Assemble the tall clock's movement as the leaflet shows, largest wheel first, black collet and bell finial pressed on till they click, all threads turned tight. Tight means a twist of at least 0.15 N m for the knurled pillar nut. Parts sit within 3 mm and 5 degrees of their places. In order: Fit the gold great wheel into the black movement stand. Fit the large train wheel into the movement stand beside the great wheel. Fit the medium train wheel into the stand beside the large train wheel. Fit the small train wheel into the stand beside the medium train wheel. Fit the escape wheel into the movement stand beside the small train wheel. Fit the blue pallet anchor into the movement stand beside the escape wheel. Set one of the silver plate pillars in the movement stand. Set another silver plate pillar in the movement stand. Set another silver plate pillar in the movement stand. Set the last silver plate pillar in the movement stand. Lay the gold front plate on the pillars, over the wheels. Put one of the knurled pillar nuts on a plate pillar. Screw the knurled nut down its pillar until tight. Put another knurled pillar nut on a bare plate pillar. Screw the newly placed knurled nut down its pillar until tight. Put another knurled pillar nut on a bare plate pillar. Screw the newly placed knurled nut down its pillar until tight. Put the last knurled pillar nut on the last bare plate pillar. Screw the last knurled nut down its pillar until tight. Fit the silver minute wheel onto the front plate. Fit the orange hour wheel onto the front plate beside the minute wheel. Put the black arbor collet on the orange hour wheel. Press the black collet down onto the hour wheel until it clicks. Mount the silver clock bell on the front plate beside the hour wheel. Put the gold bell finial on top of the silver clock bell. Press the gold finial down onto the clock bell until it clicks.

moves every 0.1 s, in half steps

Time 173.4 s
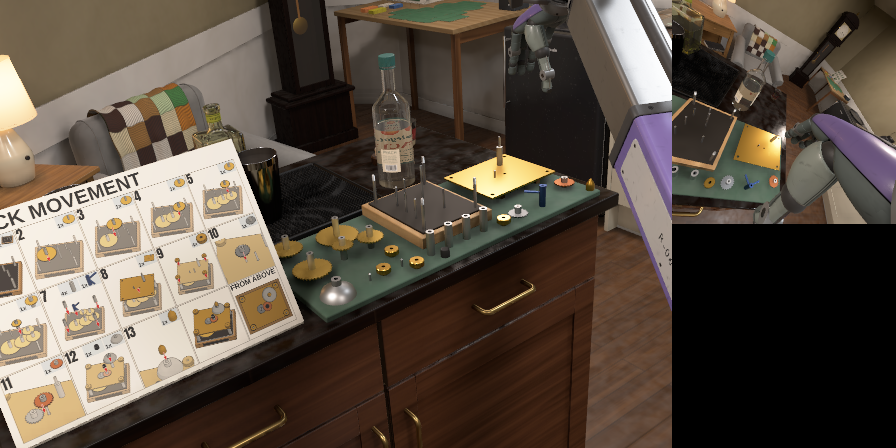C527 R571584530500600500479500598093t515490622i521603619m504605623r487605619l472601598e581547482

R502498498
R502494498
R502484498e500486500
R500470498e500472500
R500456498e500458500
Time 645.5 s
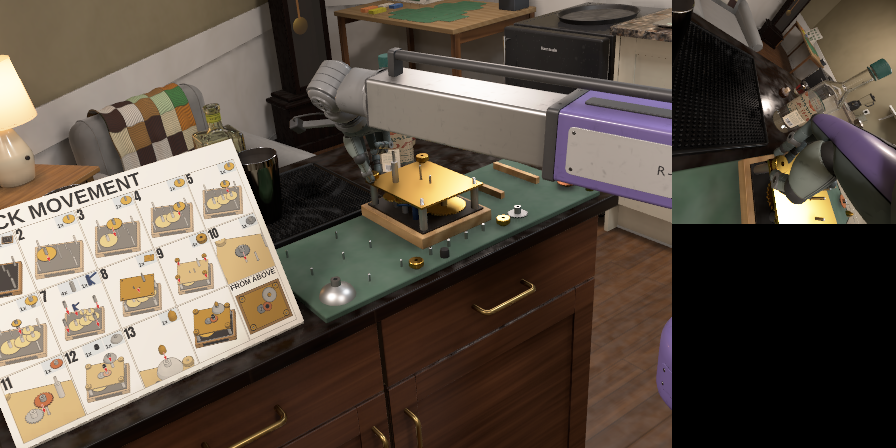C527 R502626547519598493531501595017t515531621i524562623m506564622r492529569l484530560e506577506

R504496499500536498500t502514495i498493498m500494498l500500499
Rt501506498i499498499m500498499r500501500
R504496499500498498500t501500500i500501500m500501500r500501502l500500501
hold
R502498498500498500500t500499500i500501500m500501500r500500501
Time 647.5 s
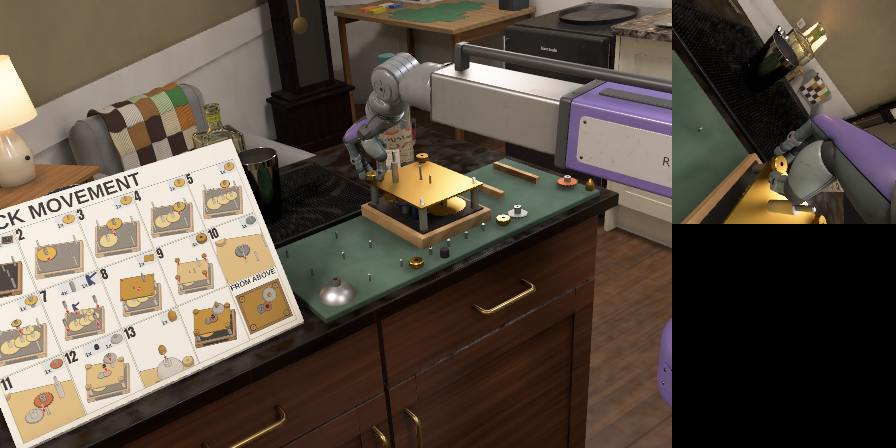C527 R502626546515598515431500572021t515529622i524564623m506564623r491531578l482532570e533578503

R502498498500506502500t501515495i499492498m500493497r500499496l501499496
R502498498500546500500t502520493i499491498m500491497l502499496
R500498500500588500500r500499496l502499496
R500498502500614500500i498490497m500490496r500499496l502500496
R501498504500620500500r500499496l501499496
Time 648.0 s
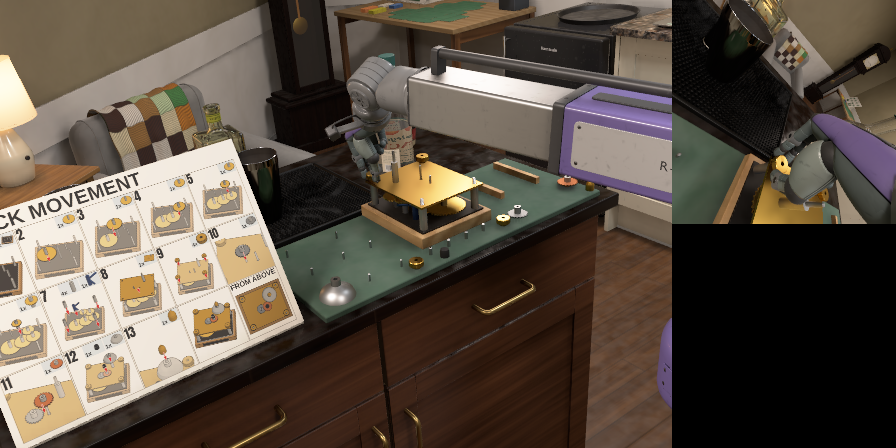C527 R502626546519598505473500596017t514531621i524563623m506563623r492530573l483531564e521577501

R501498504500622498500r500499496l501499496
R504498503500614498500i498490498r500499496l500499496
R502496500500574498500i498491498r500499496
R502496498500532498500t502514495i499493498m499493497
R502498498500506498500t501505498i500498499m500497499r500500501l500500501
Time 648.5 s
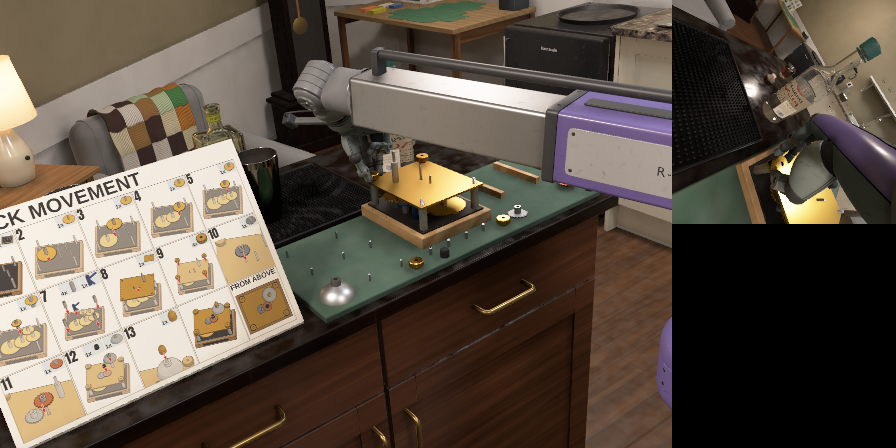C527 R502626547518598491545500589017t514531621i524563623m506563623r492528568l483530559e503577508

R502498498500498498500t500499500i500500499m501500500r500501502l500500502
Ri500501500m500501500
Rt500499500m500501500
Ri500501500
Rt500497500i500503500m500503500
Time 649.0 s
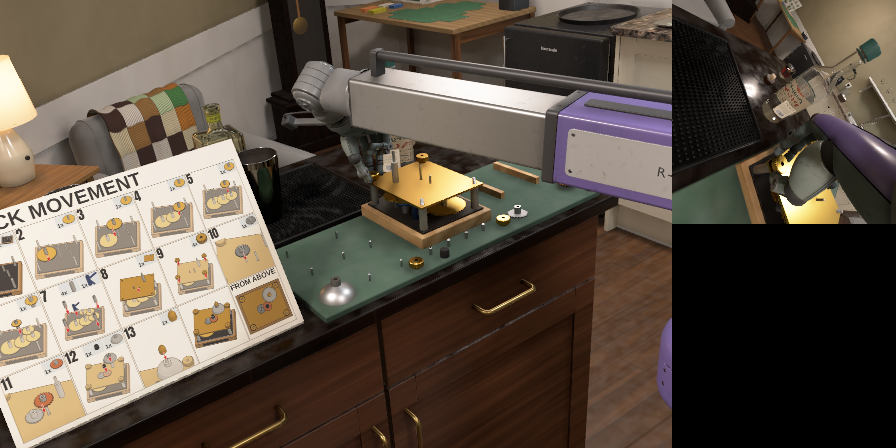C527 R502626547519598491545500589022t514529622i525565623m507566623r492529570l483530561e502577508

Rt500496500i499504500m500504499
Rt500497500i500503500
R502496498500474500500i500502500m500502500r500501503l500500503
R503496496500432500500t501499500i500501500l499502505
R505496493500398502500i499501500r499501503l499502506
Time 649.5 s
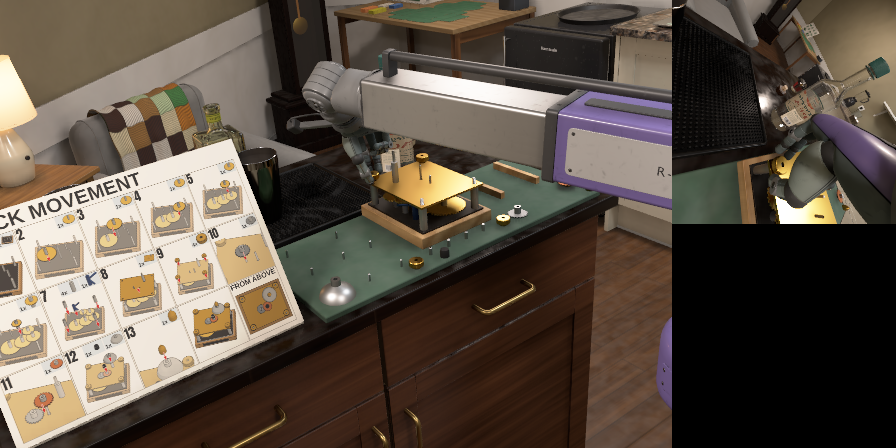C527 R502626547521598496517500599029t515525622i524569623m507570623r492530573l483531564e507577505

R505498493500384502500r499501503l500501504
R503498492500380502500t500503500i500498500m500497500r499501504l500501506
R505498495502380502500t500504500m500495500
R505496497502404502500t500504500i500497500m500495500l500501503
R504496499501450504500t500504500i500497500m500496500
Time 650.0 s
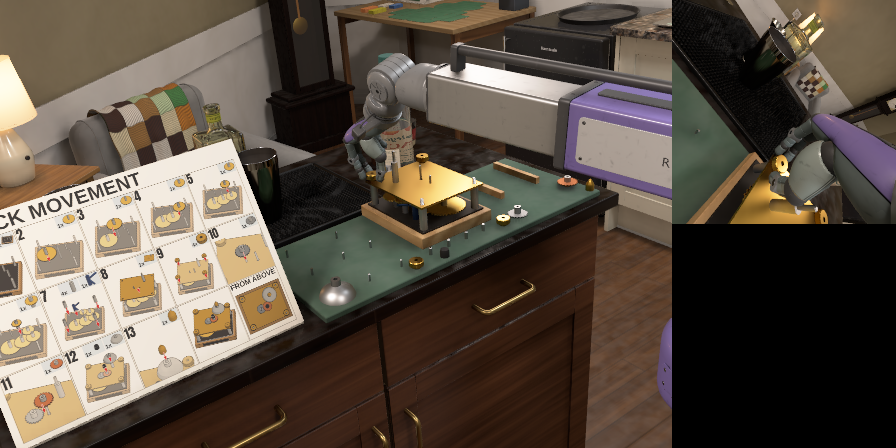C527 R502626546516598514432501573022t515529622i524567623m507565623r491532578l482532570e531578502

Rm499500500
Rt500499500i500497500m500501500
R502498498500524500500t500502499i500501500m500497499
R502498500500570500500t501510497i499498499m500493498r501499497l501500499
R500498502500604500500t502515496i499495499m500491497r501499496l501499496
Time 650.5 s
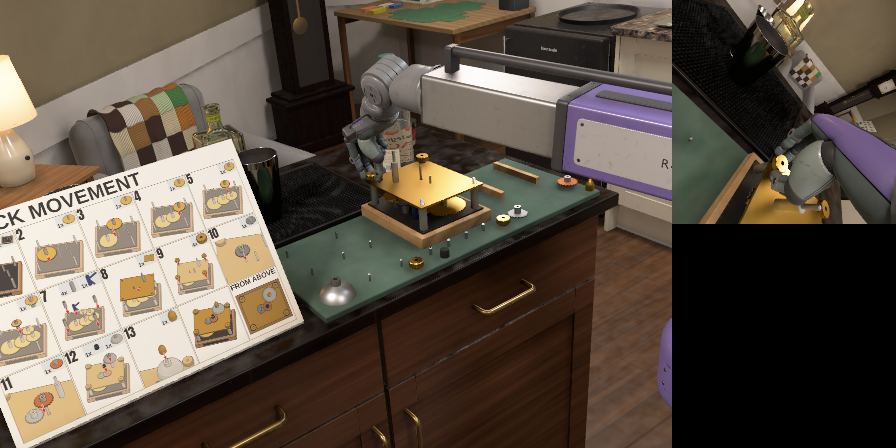C527 R502626546518598509454501589019t515531621i524565622m506564623r491531577l482532569e529578501

R499496504500620500500t502515495i499493498m499491496r500499496l502499496
R499496504502622498500t502516494i499492498m499490496r500499496l502499496
R501496504502622498500r500499496l501500496
R504496503500596498500t502517494r500499496l501499496
R504496501500552498500r500499496l501499496
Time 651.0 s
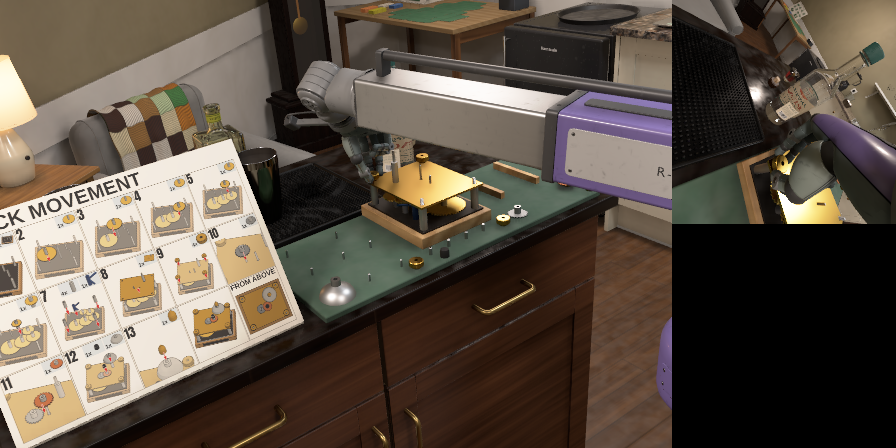C527 R502626547518598491543501590017t514532621i524564622m506563622r492530572l484530562e504577507

Rt501509497i499497499m500495498r500500499l500500499
R502496498500500498500t501500500i500501500m500501500r500501502l500501502
Rt500499500l500500502
Rl500500502
R502496498500498500500t500499500i500501500m500501500
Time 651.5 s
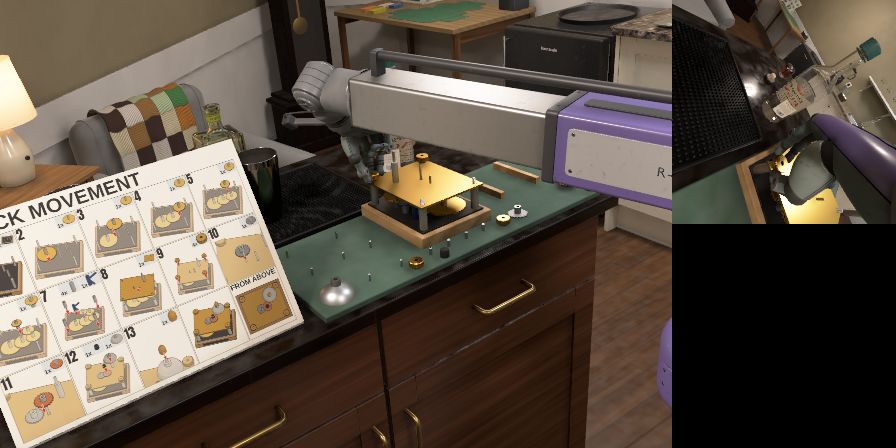C527 R502626547518598491545500589021t515530621i524565622m506565623r492530573l483530563e503577508

hold
Rt500498500i500503500m500503500
R502498498500492500500i500502500m500502500
R502498498500454500500t500498500m500503500r500500501l500501502
R503498496500414500500t500498500i500501500r500500502l499501504
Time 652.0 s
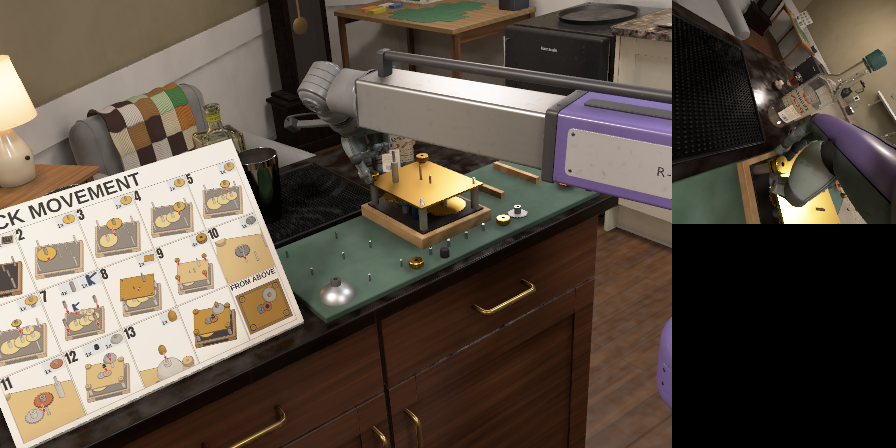C527 R502626547520598494526500597026t514527621i524568622m506569623r492530574l483531564e505577506

R505496493500388500500t501498500r500501503l499501504
R503496492500382502500t501501500i500502500m501498500r499501503l499501506
R503498492500380502500t500504500i500498500m501495500
R505498495501388504500i500495500r500500501l500501503
R506496499503426505500t500504500i500494500m500496500
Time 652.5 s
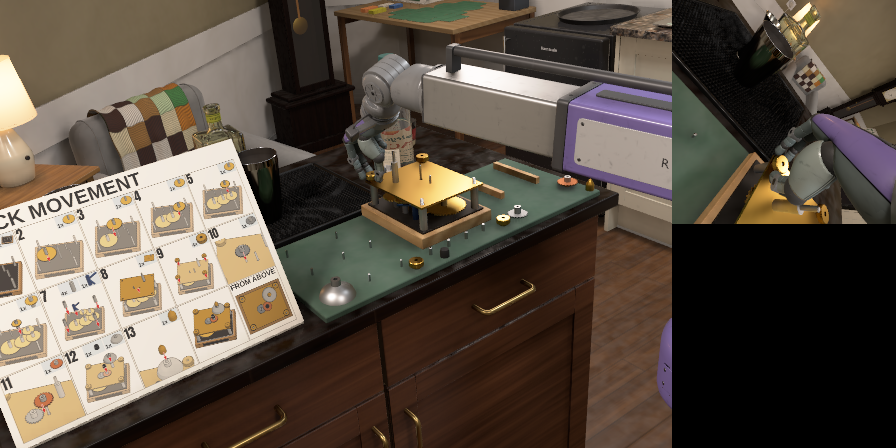C527 R502626546517598513435501576021t515530622i524566622m507566623r491532578l482532570e530578502

Ri500499501m500501500
R502498498500494502500t500501500i500503501m500499500
R502498498500506502500t500508497i499499499m499495498r500499498l501500499
R500498500498546500500t501515495i499495498m499491497r500499496l501499496
R500498502498588500500t502519493i499492498m499490496l502499496
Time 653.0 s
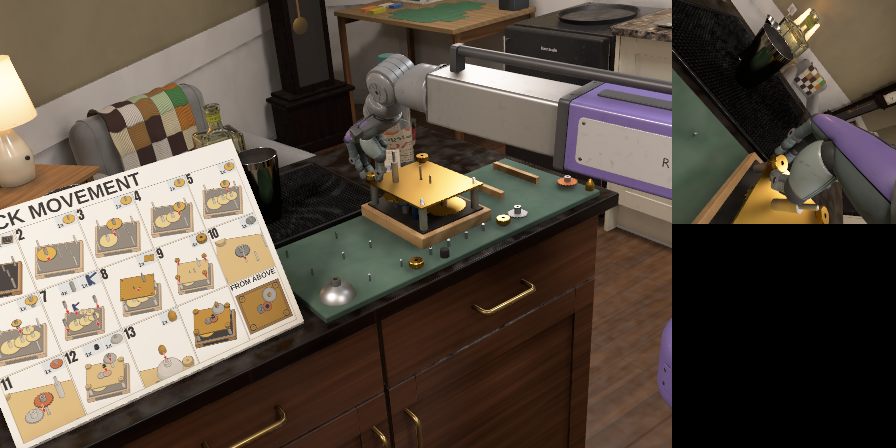C527 R502626546518598510446501584018t515532621i524565622m506564623r492531576l482532568e531578502

R498498502500614500500t502517494r500499496l502499496
R499498504502620500500t503517494m500490497r500499496l502499496
R501496504502622498500r500499496l501499496
R503496505500614498500i499493498m500490496r500499496l501499496
R502496502501576496500m500491496r500499496l500500497
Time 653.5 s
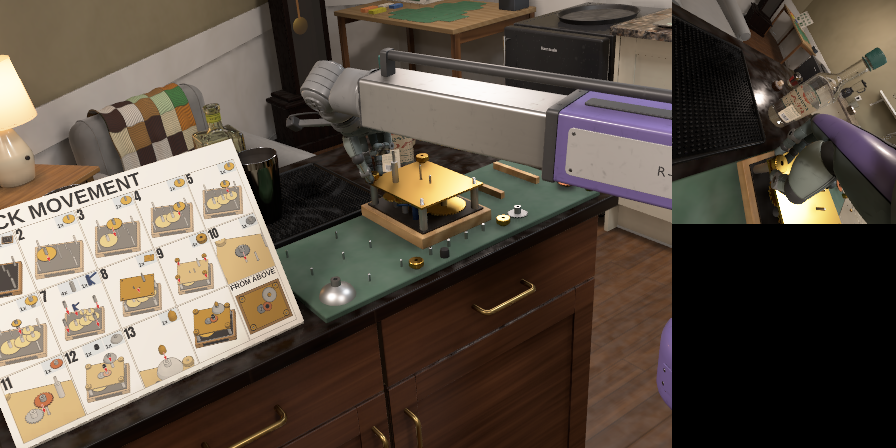C527 R502626547518598492540501592017t515531621i524564622m506563623r492529571l484530561e506577506

Rt501513495i499495499m500493497
R502496498500504498500t501505499i500499500m500498500r500500501l500500501
Rt501500500i500501500m499500500
R502498498500498500500t501499500i500501500m500501500r500501502
Ri500501500l500500501
Rt500499500i500501500m500501500
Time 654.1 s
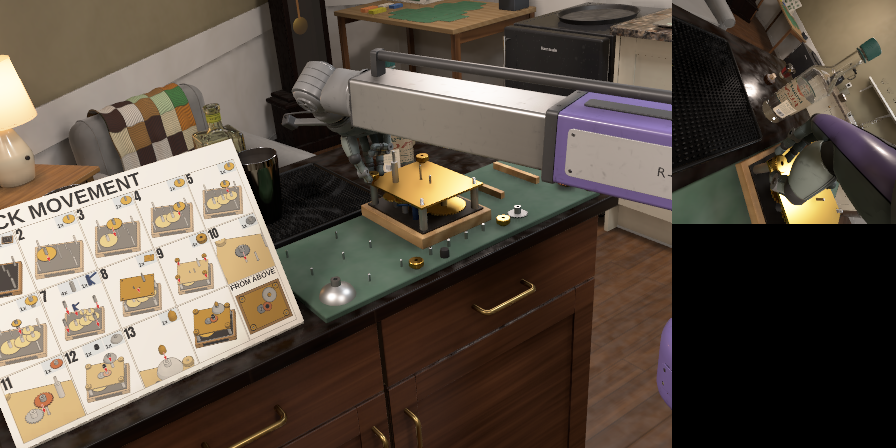C527 R502626547519598491545500589021t515529622i524566622m506565623r492530572l483530562e503577508

Rt500497500i500503500m500503500
Ri500503500m500504500
Rt500497500r500500501l500501502
R502496498500476500500m500503499r500501503l500501505
R503496496500432500500l499501505
R503496494500396502500t500499500i500501500m500501500r499501503l499501505
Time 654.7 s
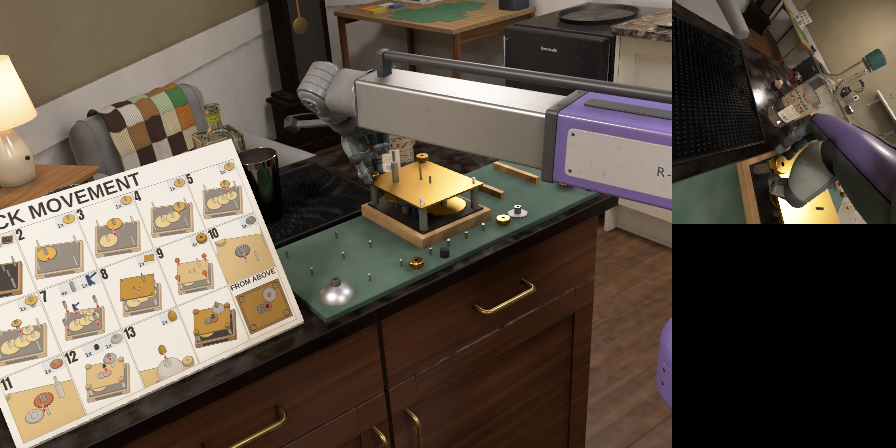C527 R502626547520598494526500596029t515526622i524569622m506570622r492531575l483531566e507577505

R503498492500382502500r499501503l499502504
R503498492502380502500t500503500i500499500m500497500l500501504
R505498495502382502500t500504500i500496500m500495500l500501503
R507496497502406502500t500504500i500493500m500495500
R506496499502450502500t500503500i499498500m500495500
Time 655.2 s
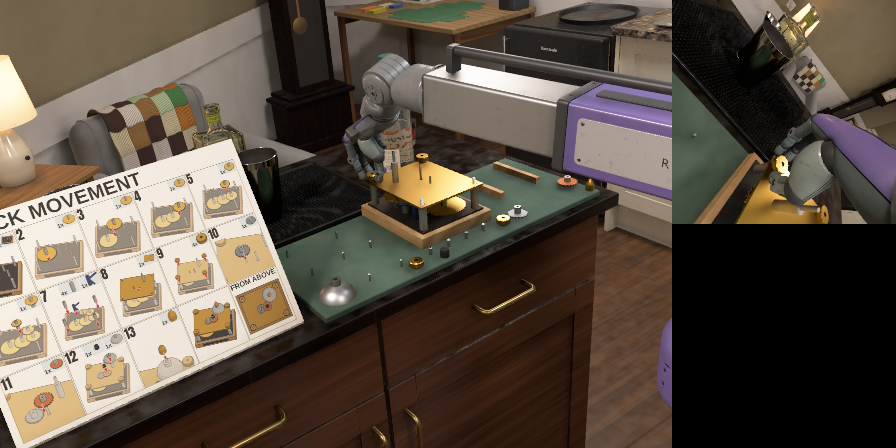C527 R502626546517598513435501576022t515529622i524566623m506566623r491532578l482532570e531578502

R502498498501484504500t500503500i499497500
R500498498t500503499i499499500m500498499
R502498498500524502500t501511496i499496499m500495498r500499496l501500498
R502500500498568500500t502518493i499493498m500492496l502499496
R500498502498604500500t502518494i499492498r500499496
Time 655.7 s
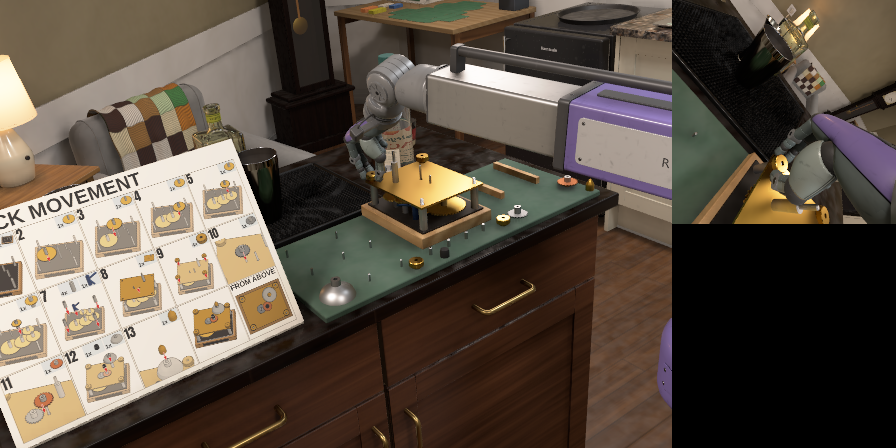C527 R502626546517598511445500584018t514532621i523565623m506564623r491531576l482532568e529578501

R499498504500618500500i499491498m500490496r500499496l502499496
R501496504502622498500r500499496l501499496
R501496504500622498500t503517494r500499496l501499496
R504496503500598498500r500499496l501499496
R502496500501552496500m499491497r500499496l501500497
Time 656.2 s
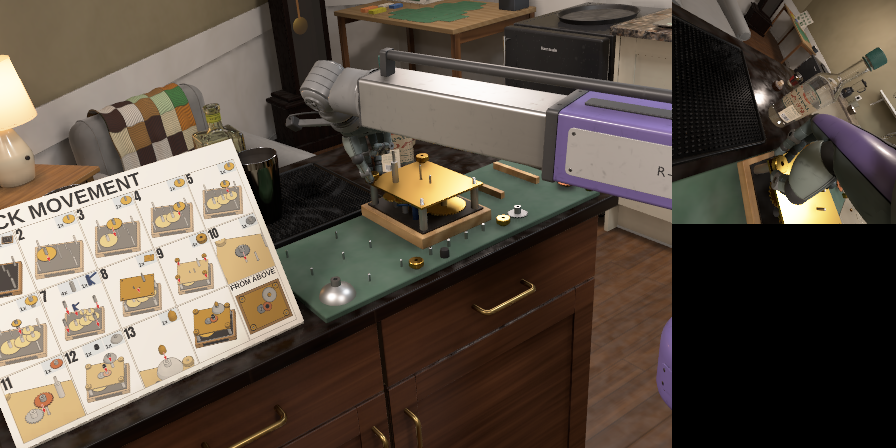C527 R502626547518598492539501592017t514531621i524563622m506564622r491530571l484530561e505577507

Rt502509497i499496499m500496498r500500499l500500499
R502498498500500498500t501500500i500501500m501500500r500501502l500500502
R504498499500496500500t500499500m500501500
Ri500501500
Rt500499500m500501500
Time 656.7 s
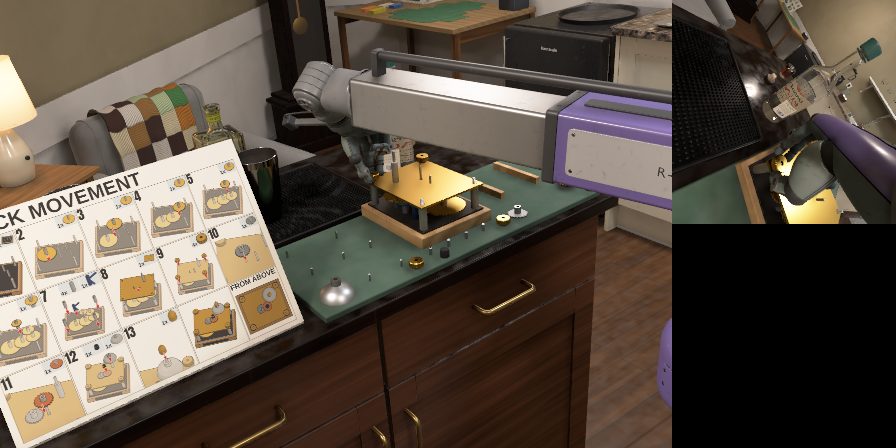C527 R502626547519598491544500590022t514529622i524566623m507566623r492530572l483530562e503578508

Ri500501500
Rt500497500i500503500m500503500
hold
R502496498500494500500i500501500r500500501l500501502
R500496498500454500500t500498500i500501500m500501500r500500503l499501504
R501498496500412500500t501499500i500501500m500501500r500501503l499501504
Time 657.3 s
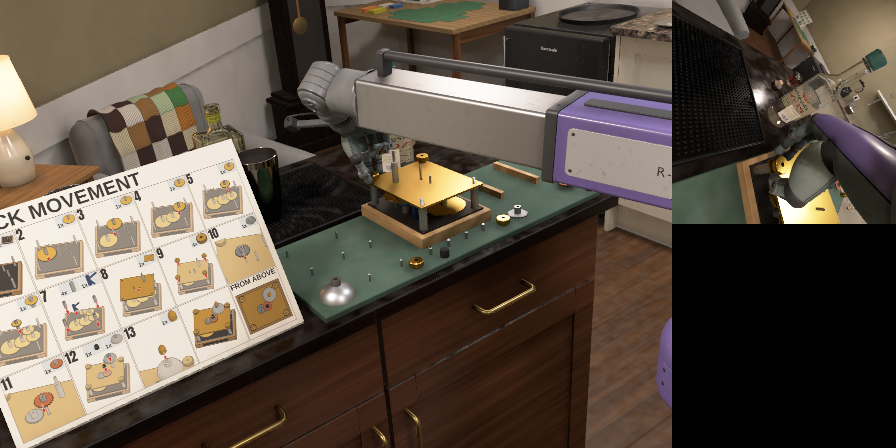C527 R502626547520598494526500597028t514526622i524568623m506569623r492530574l483530564e505577506

R503498492500386502500m500501500r500501503l500500504
R505496493500382502500t501501500m500499500r500501503l500502506
R505496493502380502500t500504500i500497500m500496500
R505498495502388502500
R505496497501428504500t500504500i500497500m500496500
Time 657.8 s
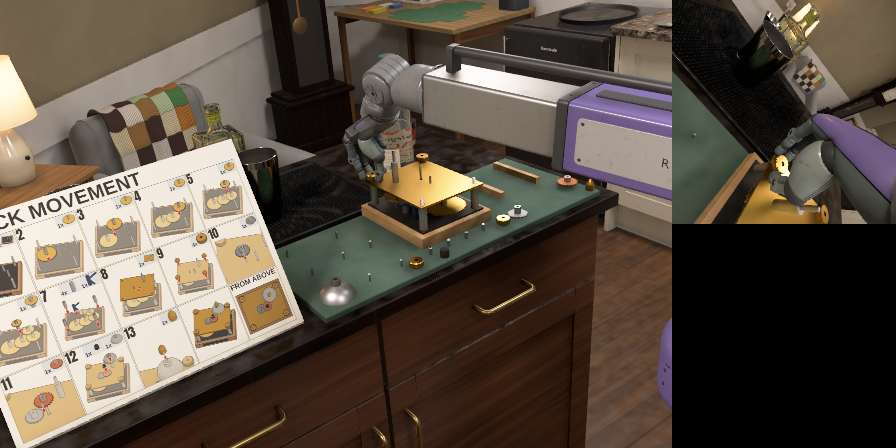C527 R502626546517598513435501576022t515529621i524566623m506566623r492532578l482532570e530578502

R504496499501470504500t500503500i500497500m500501500
Rt500498500i500497500m500501500
R502498500500506502500t500502499i499500500m500498499
R502500500498546500500t501510497i499498499m500493498r500499496l500500498
R500500500498588500500t501511497i499497499l501499496
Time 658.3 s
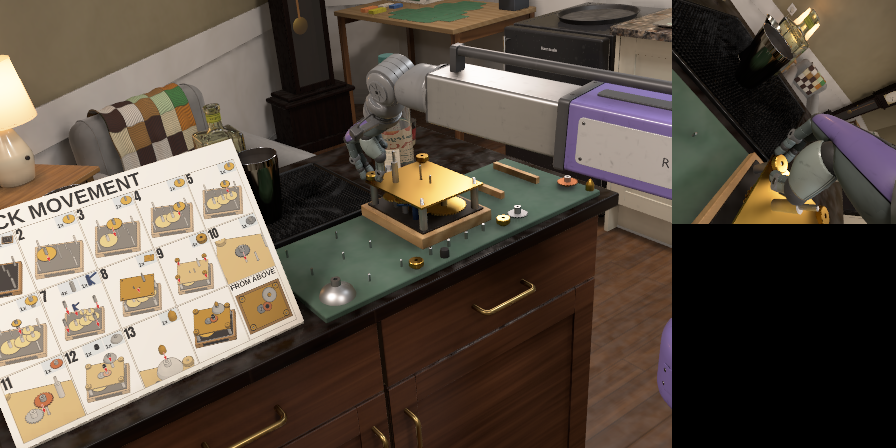C527 R502626546517598510446501584019t515531621i523565623m507565622r492531577l482532569e531578502

R500498502500614500500t501508498r500499496l502499496
R499496504502620498500t502509498i499495499m499494498r500499496l502500496
R501496504502622498500t502511497i499494499m499493498r500499496l501499496
R502498502500614498500t503513496i499494499m499493498r500499496l501499496
R502496500500576498500t503515494i499493498m500493497r500499496l501499496
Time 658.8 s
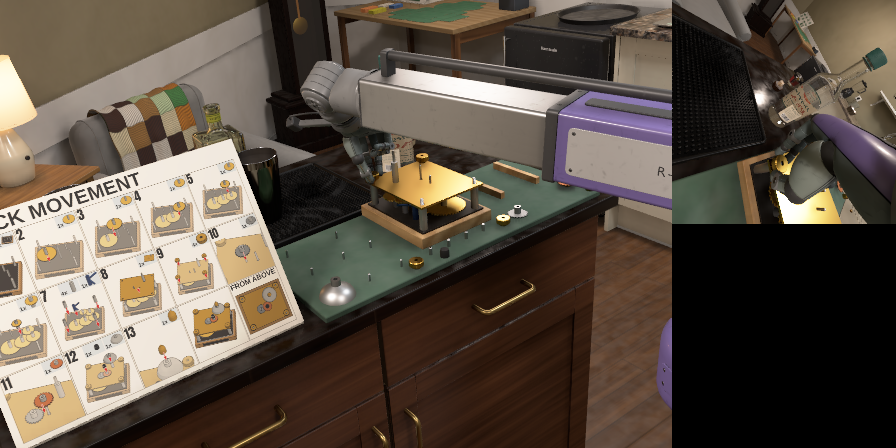C527 R502626547518598492540501592018t515531621i523564623m506563622r492530571l484530562e506577506

R502496500t502512496i499494499m500494498
Rt501504499i500498500m500498499r500500501l500500501
R502496498500498498500t500499500i500501500m500501500
Rt500499500r500501502
R502498498500498500500t500499500i500501500m500501500l500501502
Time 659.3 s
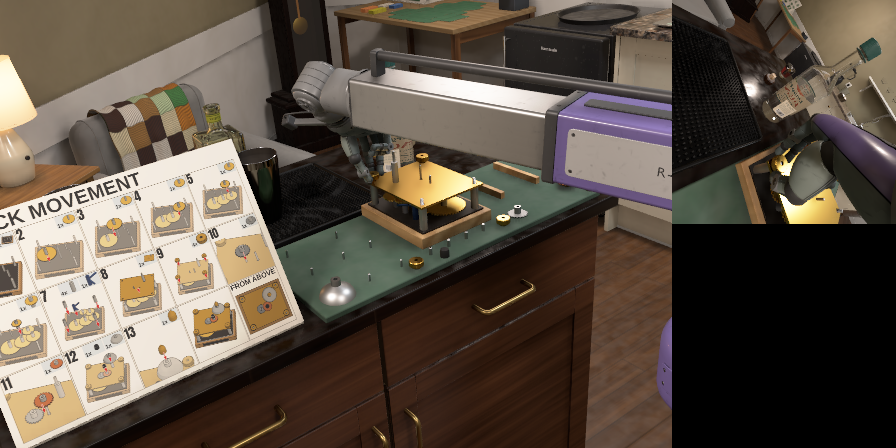C527 R502626547519598491545500589021t514529621i524566623m506565623r492530572l483530562e502577508

Rt500499500i500501500
Rt500497500i500503500m500503500
hold
Rt500497500m500503500r500500501l500500502
R502498498500476500500t501498500m500502500r500500503
R503498496500432500500i500501500r499501503l499500502
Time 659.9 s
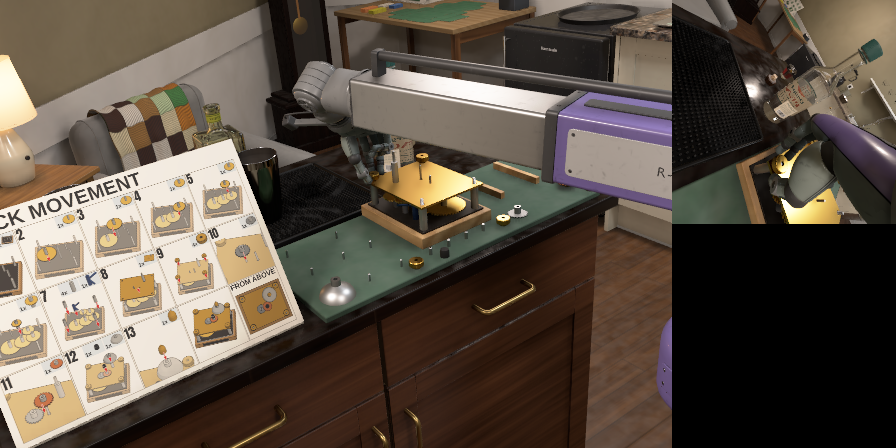C527 R502626547519598492540500592028t514526621i524569623m506569623r492530574l483531564e504578507

R503498494500398500500r499501503l499500503
R503498492500384502500l499501505
R503498492500382502500r500500502
R507498495502382502500
R507498497504406503500t499502501i500498500m500497500l500501502
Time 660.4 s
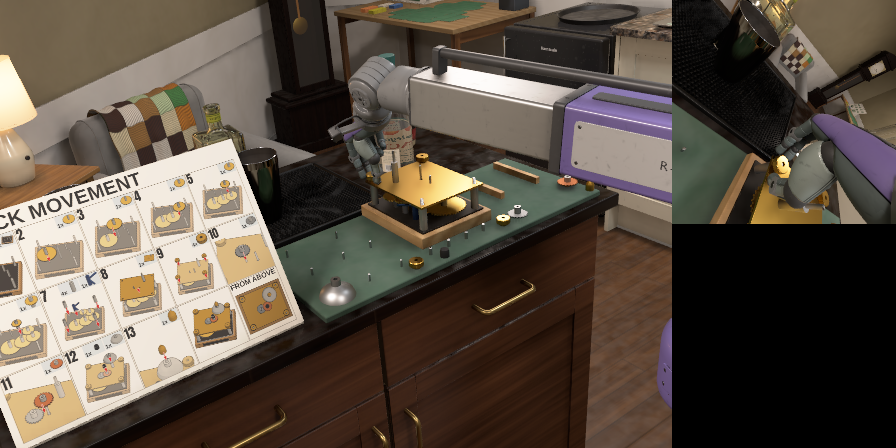C527 R502626546519598510449502586029t516526621i524570623m506569623r491531578l482532569e527578501

R506498499501450504500t499505501i500495500m500495500
Rt500509500i500492500
R502500498500498502500t500505500i500496500m500495500
Rt500501500i500500499m500499500
Rt502515494i499493498m500493497r500500497l501500499
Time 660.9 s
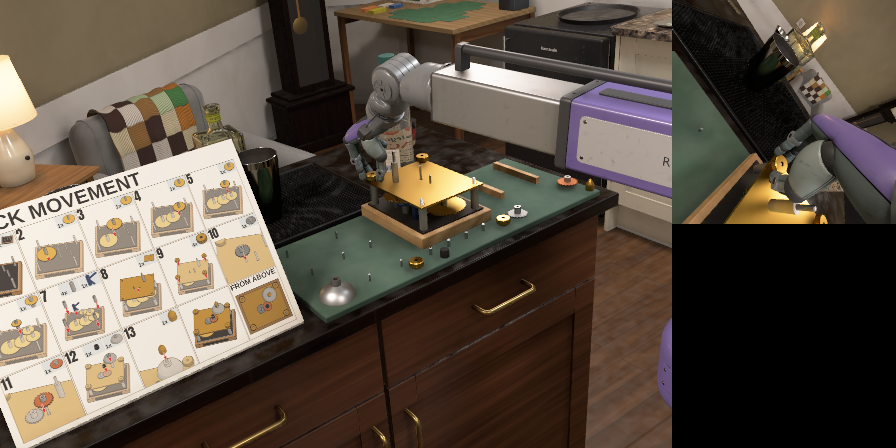C527 R502626546515598514431500572020t515530622i524565623m506565623r491531578l482532570e533578503

Rt504529486i498485495m500485493r500499496l501499496
R502500500t506537479i497480493m499480490r500499496l502499496
Rt505536481r500499496l502499496
Ri497481494r500499496l502500496
Rr500499496l501500496
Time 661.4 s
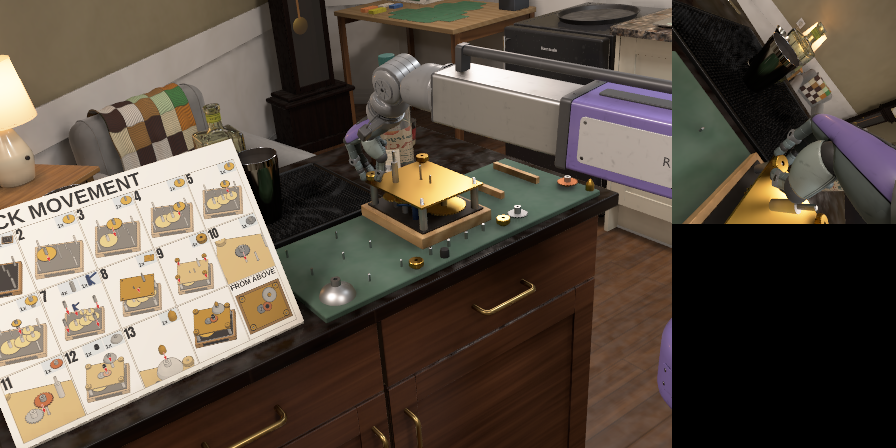C527 R502626546515598514431500573015t515533621i524563622m503563622r491530573l483531564e533578503

Rr500499496l501499496
R502498502500514500500r500499496l500499496
R500500502500538500500r500499496
R500500502500556500500r500499496l500500498
R500498502500564500500r500500496l500501498
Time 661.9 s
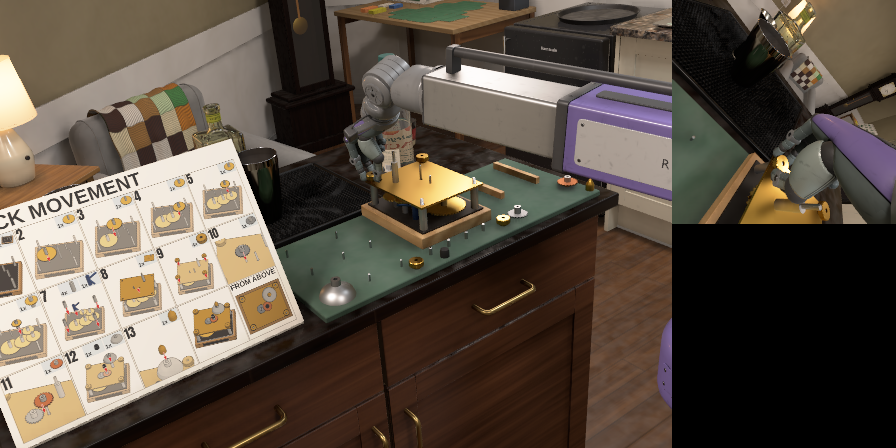C527 R502626546517598510448500585014t514533621i525561622m503563622r492528568l483530558e528578501

R501498504502564500500
R501498504502562498500
R504498503500558498500t506534482i495483494m502483492r500500497
R504498503500558498500
R504498503500558500500
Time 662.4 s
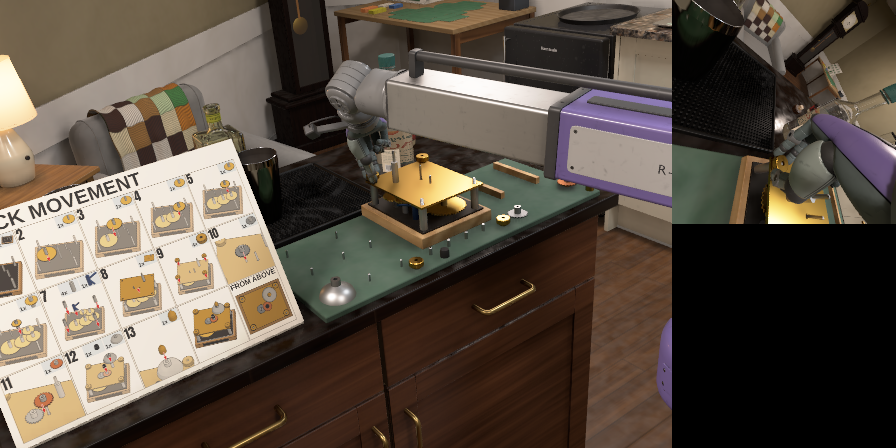C527 R502626546520598500498500600015t515533621i524562623m504563622r492528565l483531556e515578501

R504498503500558500500t504533483m501483492
R504498503500556498500
R504498501500556498500
R506498501500544498500
R506498501498524500500
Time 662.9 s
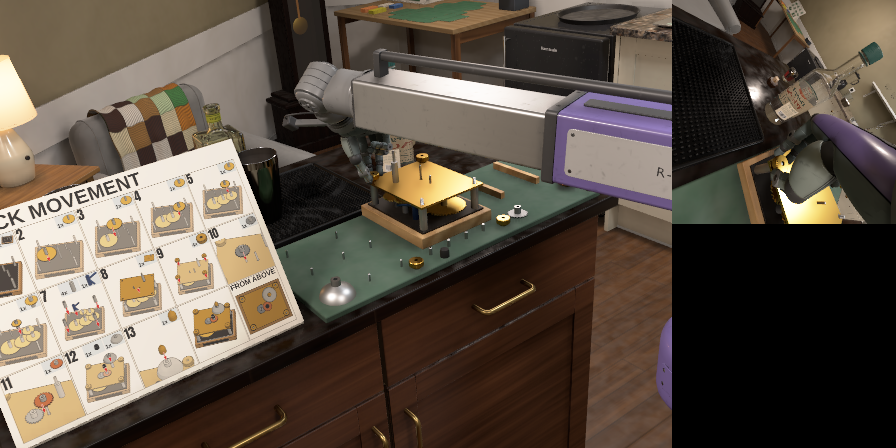C527 R501626547518598492543500590015t515533621i524562623m504563622r492528565l483531556e503578507

Rt504532483
hold
Rm501484492
Rt503525489i497487496m501487494
Rt501509497i499495499m500496498r500500499
Rt499500500i500501500m499500500r499500500
Rt500500499m499501500r499500500
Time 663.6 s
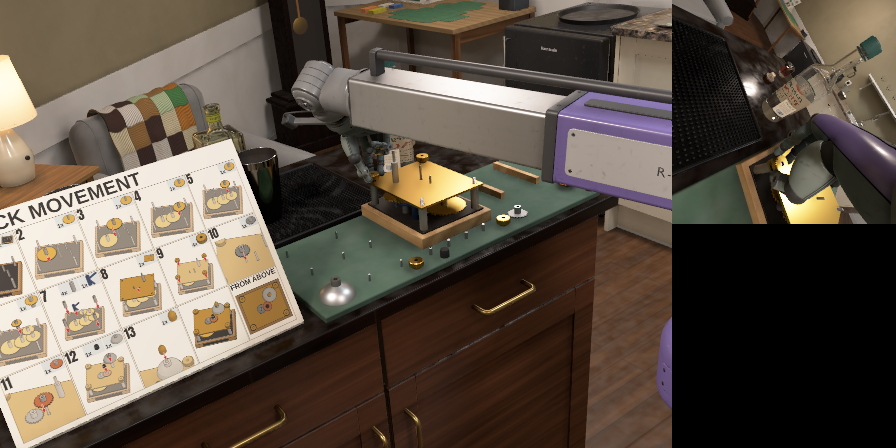C527 R502626547518598490546500589019t515530622i524564623m504563622r491528565l483531556e502577509

Rt500500499m500501500r500500499
Ri499500500m500502500r501500499
R502498498t500499500i500502500m500503500
Rt500493500i500507500m500507500r500500503l500499504
Rt500492500i500509500m501506500r499501506l500500505
Rt500495500i500505500m502504500l500501509
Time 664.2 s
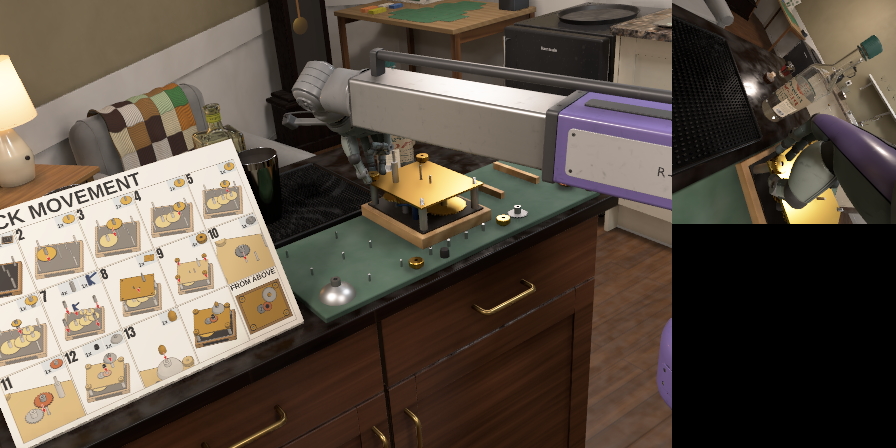C527 R502626547518598490546501589032t515524621i524571623m504570622r492528568l483530559e502578509

Rt500499500i500501500r499503506l500501508
Ri500498500r500502505l500500503
Rt500501500i500499500l500500502
Rr500500502l500501502
Rr500500503l500501505
hold
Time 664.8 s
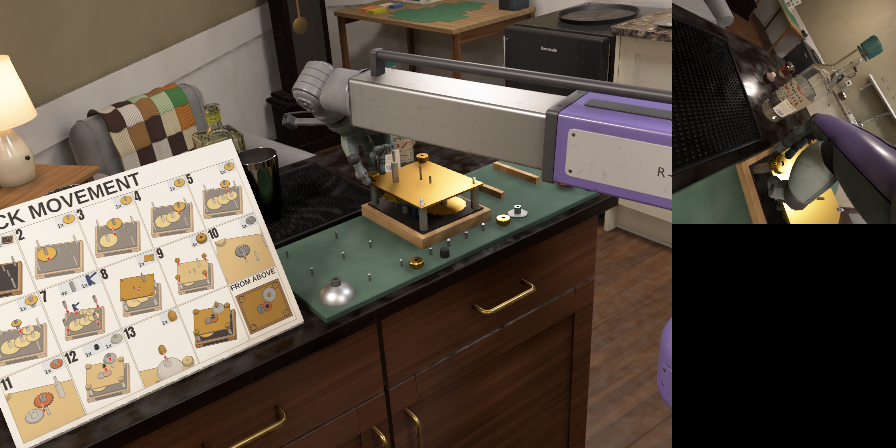C527 R502626547518598490546501589034t515523621i524572623m506572622r491531577l482532568e502578508

R502498498502482500500t500499500m500501500
R503498496500450500500t501508498i499496499m500497499r500500498l500501500
R503498494500424500500t500500501i500499500m500499500r500500499l500501501
R503496494500416500500t500505500i500498500m500498500
R503496496502432500500t501513496i499494499m500494498r500499496l501499498
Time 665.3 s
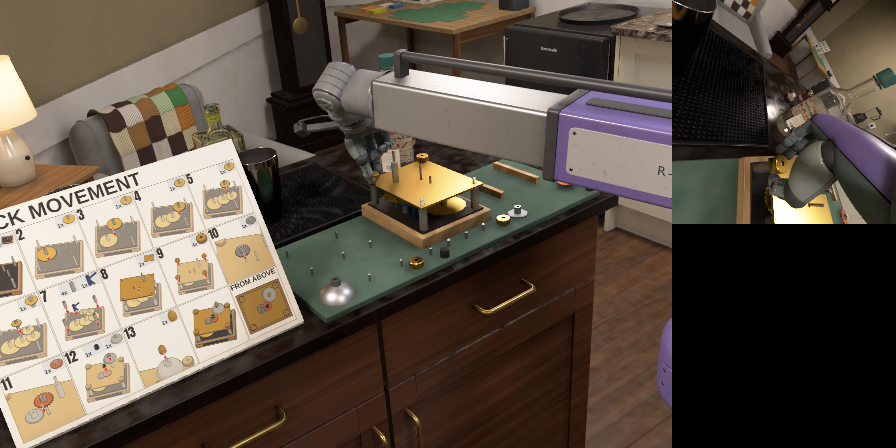C527 R502627547521598498504501600029t515526622i524570623m506570622r491531578l482532570e513578502

R503496496502464502500t500501500i500500501m500499500r500500499l500500501
R502498498t500496501i500499500m500497501r500500501
R502498500i501504501m500495502
Rt500502500i500496499m500498500r499500500
Rt502518495i499488498m500494497r500499497l501500498
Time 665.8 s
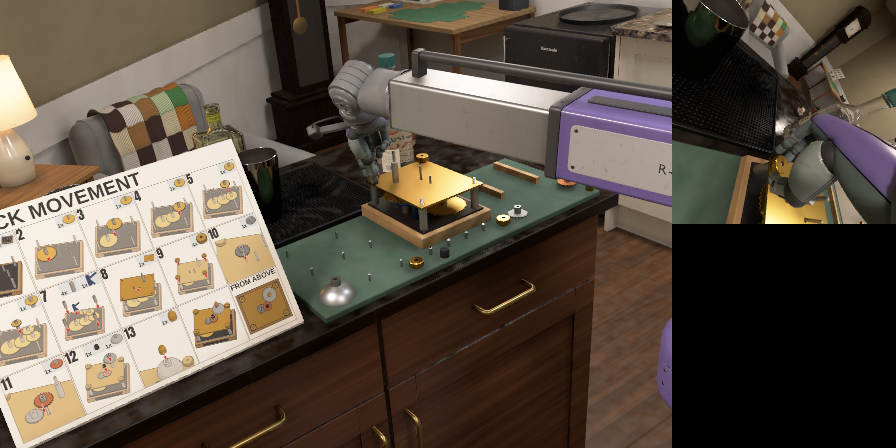C527 R502626547521598502488500599025t515527621i524568623m506565623r491531579l482532570e517578501

Rt504532486i498480495m500488493r500499496l501499496
Rt504535482i497480494m499484492r501499496l502499496
Rt503530485i497483494m499486493r500499496l502499496
Rt502523490i498487496m500489495r500499496l502500496
Rt503526488i498485496m500487495r500499496l501499496
